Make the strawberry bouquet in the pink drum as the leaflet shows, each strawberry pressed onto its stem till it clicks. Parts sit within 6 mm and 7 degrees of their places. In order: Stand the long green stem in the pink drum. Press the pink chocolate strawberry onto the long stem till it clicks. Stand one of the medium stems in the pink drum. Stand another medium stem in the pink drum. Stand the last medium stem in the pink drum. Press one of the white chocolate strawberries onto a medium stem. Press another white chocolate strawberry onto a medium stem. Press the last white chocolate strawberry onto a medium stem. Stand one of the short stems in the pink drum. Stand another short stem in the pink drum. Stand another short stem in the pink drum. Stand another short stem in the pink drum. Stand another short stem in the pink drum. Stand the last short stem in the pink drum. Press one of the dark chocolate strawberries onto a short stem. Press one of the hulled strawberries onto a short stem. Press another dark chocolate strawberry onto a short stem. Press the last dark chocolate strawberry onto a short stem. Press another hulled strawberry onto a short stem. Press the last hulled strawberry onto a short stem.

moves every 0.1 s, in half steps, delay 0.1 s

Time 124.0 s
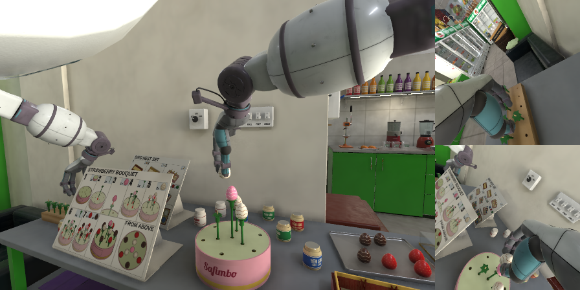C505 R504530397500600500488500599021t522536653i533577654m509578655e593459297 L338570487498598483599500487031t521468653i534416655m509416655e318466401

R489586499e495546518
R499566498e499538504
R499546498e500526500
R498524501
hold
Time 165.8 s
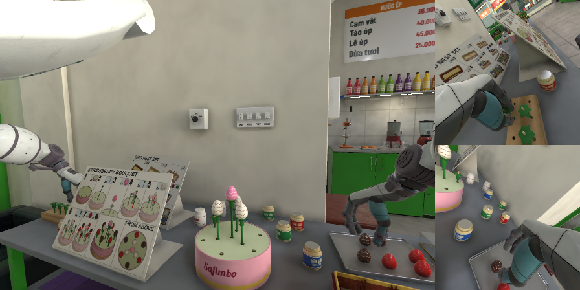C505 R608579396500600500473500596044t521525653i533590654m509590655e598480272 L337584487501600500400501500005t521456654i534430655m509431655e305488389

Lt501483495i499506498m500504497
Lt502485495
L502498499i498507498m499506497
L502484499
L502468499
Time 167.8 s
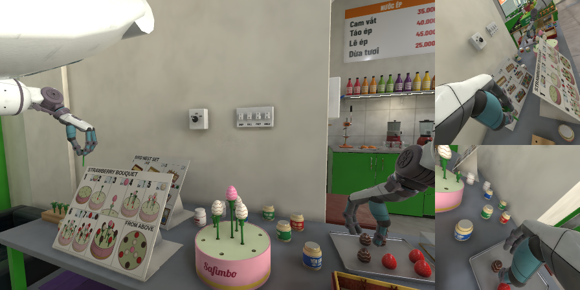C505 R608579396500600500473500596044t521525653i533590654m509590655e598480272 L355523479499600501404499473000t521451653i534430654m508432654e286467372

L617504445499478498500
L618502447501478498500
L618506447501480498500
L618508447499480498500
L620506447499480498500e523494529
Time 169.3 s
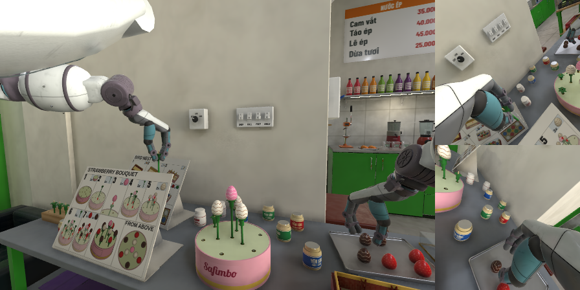C505 R608579396500600500473500596044t521525653i533590654m509590655e598480272 L448525437498600502435500424000t521451653i534430654m508432654e317465400

L618506447502480499500e632502560
L618504447502478499500e640504553
L618504447502478499500e648502545
L617508445501480502500e654504535
L618506447502480501500e657504525
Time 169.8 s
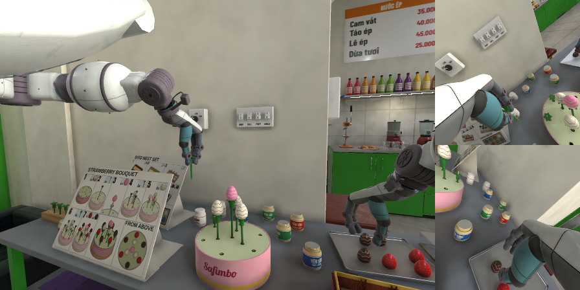C505 R608579396500600500473500596044t521525653i533590654m509590655e598480272 L479527423498600503451502413000t521451653i534430654m508432654e352465416

L618508447502480499500e658506515
L617516445502480499500e657514503
L616520448502478499500e654516491
L610536449502478499500e647524483
L599558453502480499500e635538476
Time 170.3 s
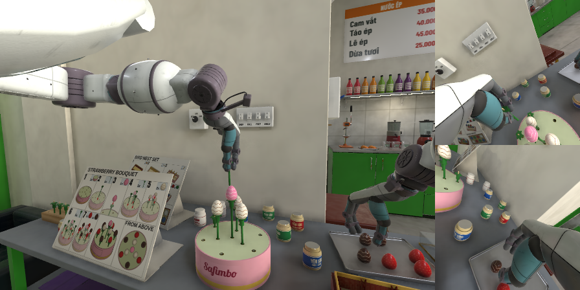C505 R608579396500600500474500596044t521525653i533590654m509590655e598479272 L511529410497600504469503405000t521451653i534430654m508432654e393468418

L579578463502480501500e611552472
L559590475502482499500e583558472
L532600487502486499500e550560477
L509594495502492499500e525554485
L500570500e508538491
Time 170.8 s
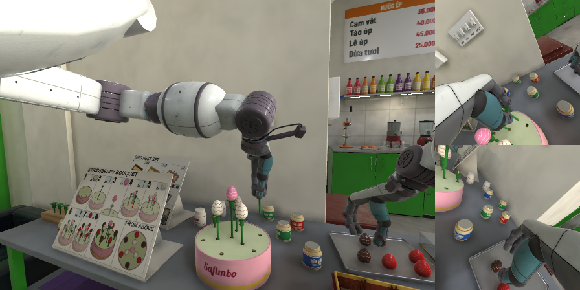C505 R608579396500600500473500596044t521525653i533590654m509590655e598480272 L530550401496600504486503401000t521451653i534430654m508432654e420481412

L498550499t501484495i498510497e503526495
L498526501502500499500
hold
hold
hold
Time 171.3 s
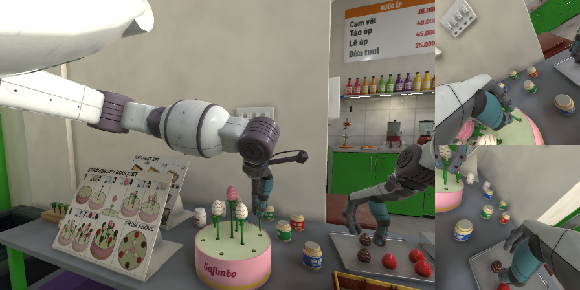C505 R608579396500600500473500596044t521525653i533590654m509590655e598480272 L530561401496600505487505401000t521451653i534431655m508432654e421487410

hold
L501504502
L503506503
L502510501
L502510499
L500512500
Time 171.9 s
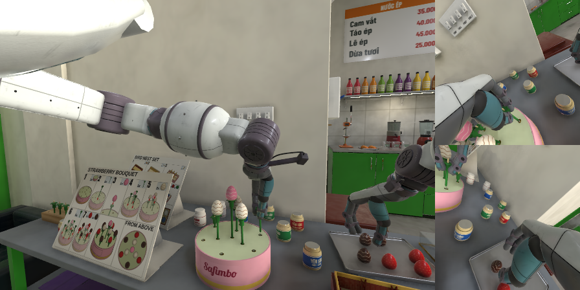C505 R608579396500600500473500596044t521525653i533590654m509590655e598480272 L530562401496600505487505401000t521451653i534431655m508432654e421488410

L500510500
L500510500
L500510500
L500512500
L500512500
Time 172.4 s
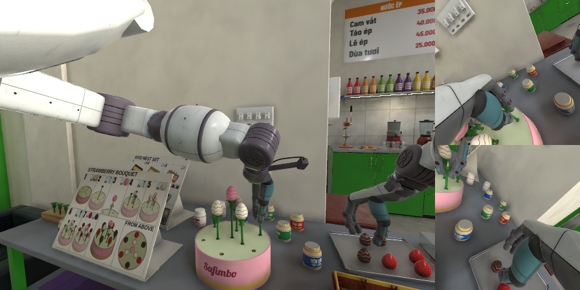C505 R608579396500600500473500596044t521525653i533590654m509590655e598480272 L530565401496600505487505401000t521451653i534431655m508432654e422489410

L499512498
L500512500
L500512500
L500510500
L500510500
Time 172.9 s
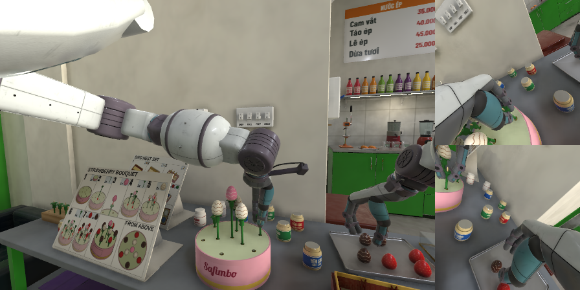C505 R608579396500600500473500596044t521525653i533590654m509590655e598480272 L530568401496600505487505401000t521451653i534431655m508432654e422491409

L500510500
L500512500e502500499
L500512500
L500510500
L500510500
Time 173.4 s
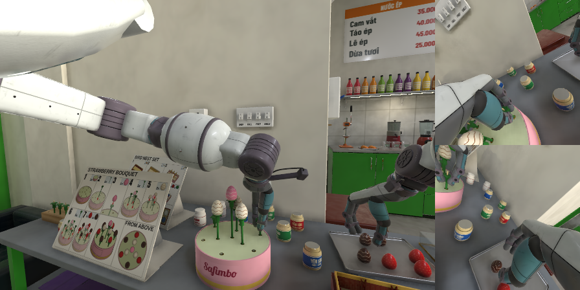C505 R608579396500600500473500596044t521525653i533590654m509590655e598480272 L530571401496600505487505401000t521451653i534431655m508432654e422492409

L500510500
L499512498
L501512498
L502510499
L500506500
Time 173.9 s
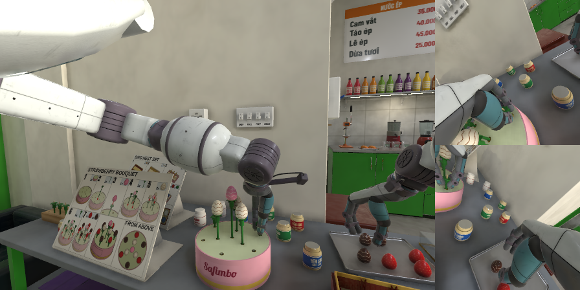C505 R608579396500600500473500596044t521525653i533590654m509590655e598480272 L530574401496600505487505401000t521451653i534431655m508432654e422494408

Lt500487495m500505497
Lt500488496i498509497m500504498
Lt500487495m500505498
Lt501489496i498507497m500504498
L500504500t500496499i499502499m500502499
Lt500501500i500499500m500500499
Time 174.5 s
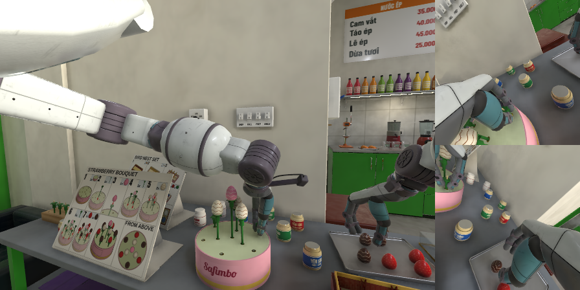C505 R608579396500600500473500596044t521525653i533590654m509590655e598480272 L530575401496600505487505401000t521451653i534431655m508432654e422494408

Lm500499500
Lt500501500i500499500m500499500
Lt500501500i500499500m500498500
Lt500503500i500497500m500496501
L500490500t500508500i500493500m500491501
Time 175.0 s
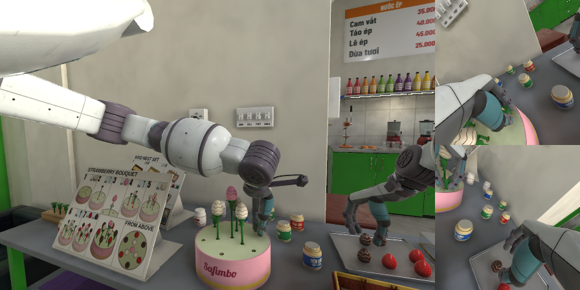C505 R608579396500600500473500596044t521525653i533590654m509590655e598480272 L530575401496600505487505401003t521454653i534429655m508431653e422495408

L500476500t500510500i500489500m501487501
L500462500t501511500i500489500m501488500e498476507
L500456500t501508500i500493500m501493500e498470507
L501436502i500498500m500498500e496464509
L501414502t500502500e495454510
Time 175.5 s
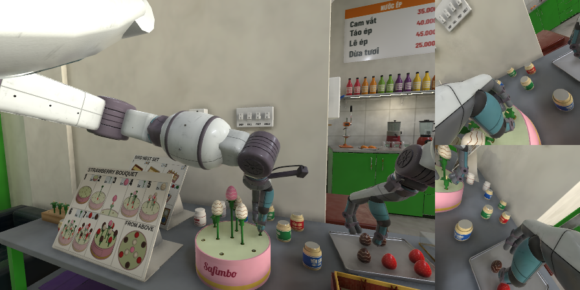C505 R608579396500600500473500596044t521525653i533590654m509590655e598480272 L530568401496600505487505401029t521466653i534416655m509416654e422491409

L494392502e489442513
L487370506e482430516
L462370513498500501500e457430523
L434378525e429434527
L399406540498500501500e392448529
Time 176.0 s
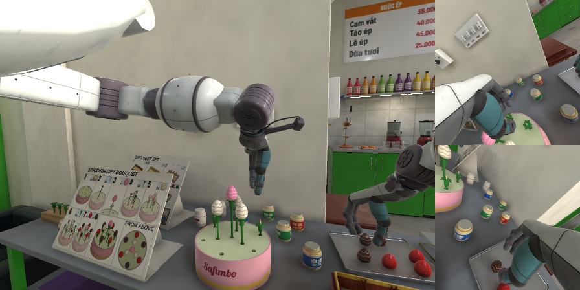C505 R608579396500600500473500596044t521525653i533590654m509590655e598480272 L527539402497600505487505401031t521468653i534417655m509416654e417475413

L375434549e364460527
L357464554498500501500e346478522
L352482555e339488511
L352492557498498501500e334492500
L354492557e332492486
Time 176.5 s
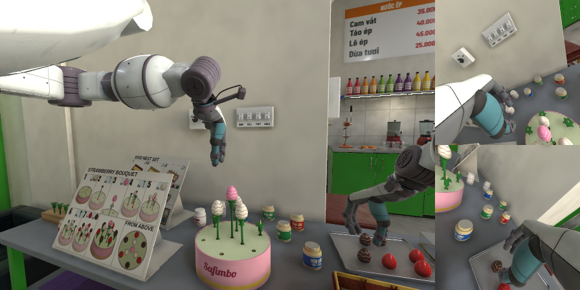C505 R607579396500600500473500596044t521525653i533590654m509590655e598480272 L494524414497600505487504401031t521468653i534417655m509416654e381466419

L352496555498500501500e332496474
L352494555e333496461
L352498555498500501500e337498449
L353494555e342496435
L353494555e349498425
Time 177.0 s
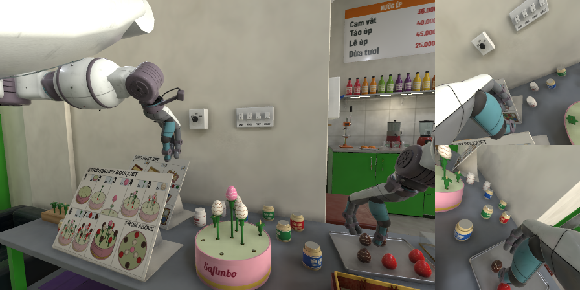C505 R608579396500600500473500596044t521525653i533590654m509590655e598480272 L456522429498600504487503401031t521468653i534417655m509416654e337465411

L353494555498500501500e357500416
L353496555e366502410
L353494555e379500404
L353492555499498498500e395500401
L353492555e405500401
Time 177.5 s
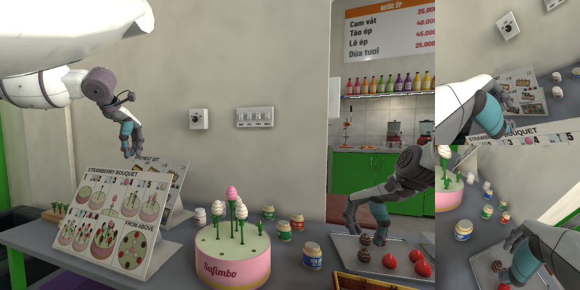C505 R608579396500600500473500596044t521525653i533590654m509590655e598480272 L417521443498600502487502401031t521468653i534417655m509416654e301465388

L353496553
L353494555500500500500
L355496554
L355496554499500498500
L353498555
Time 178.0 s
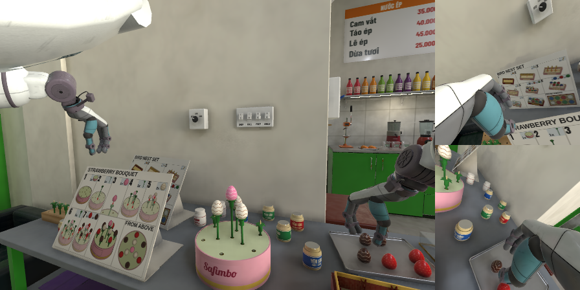C505 R608579396500600500473500596044t521525653i533590654m509590655e598480272 L378519458499600501487501401031t521468653i534417655m509416654e280466364

L353506555
L361528553
L372554547500498500500
L402588537
L432614526500500500500
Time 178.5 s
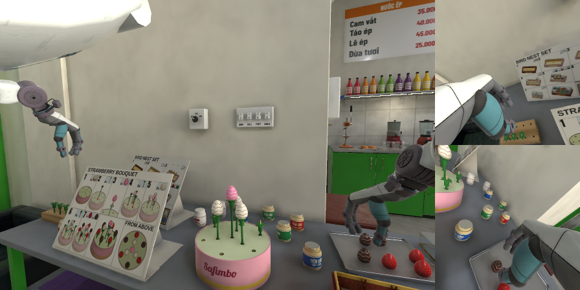C505 R608579396500600500473500596044t521525653i533590654m509590655e598480272 L341525471500600500487500401031t521468653i534417655m509416654e273466350

L467630514
L490630507500500500500
L502624501
L504610499
L506586498
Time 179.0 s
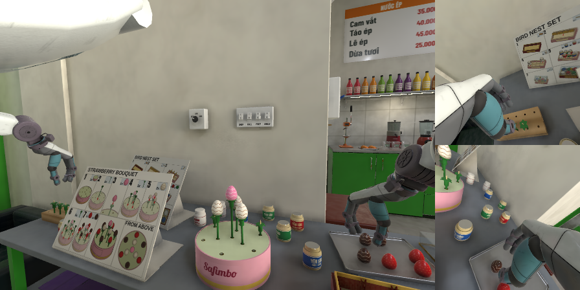C505 R608579396500600500473500596044t521525653i533590654m509590655e598480272 L332556475501600499487499401031t521468653i534417655m509416654e274468353

L503560497
L504532499
hold
hold
hold
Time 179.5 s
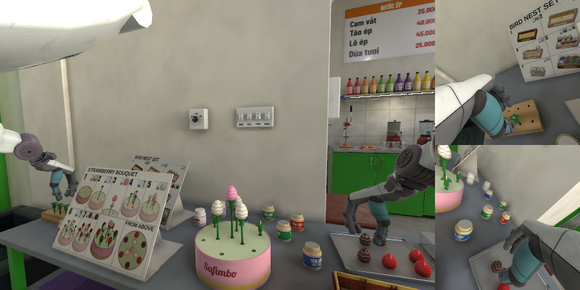C505 R608579396500600500473500596044t521525653i533590654m509590655e598480272 L332570475501600500487500401031t521468653i534417655m509416654e276471356

L499516498
L499534498
L499548498
L500552500t500498500i500502500m500502500
L500546500t500495500i500506500m500505500
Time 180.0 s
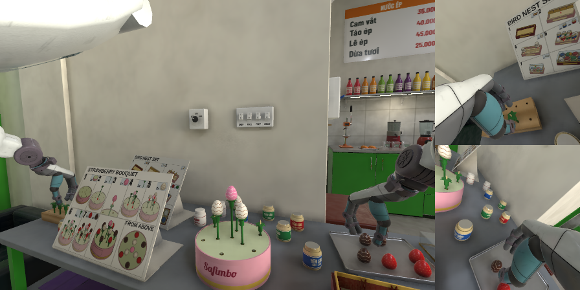C505 R608579396500600500473500596044t521525653i533590654m509590655e598480272 L332576475501600500487500401031t521468653i534417655m509416654e277472358

L500534500t500495500
L500520500t500495500i500506500m500505500
L500510500t500496500i500506500m500505500
Lt500496500i500506500m500505500
Lt500496500i500506500m500505500
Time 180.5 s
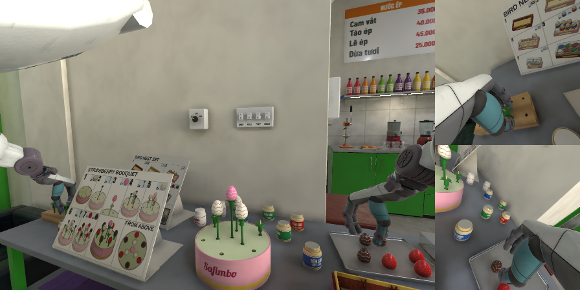C505 R608579396500600500473500596044t521525653i533590654m509590655e598480272 L332584475500600500487500401016t522461653i534425655m509423654e278474360

Lt500496500i500506500m500505500
Lt500496500i500506500m500505500
Lt500495500i500506500m500505500
Lt499500500m500502500
Lt500493498i499504498m500502498
